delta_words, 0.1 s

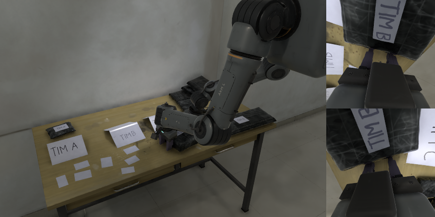R 120 777 1146, -22 97 9, -60 -21 78, 41. L 6 775 1048, -4 97 23, 66 20 -73, 40. Base. Camera 797, 0 48 88, 100 1 0

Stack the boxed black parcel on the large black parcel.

R right 7 near 9 tipaway 0 L right 7 near 8 tipaway 0 B510502500
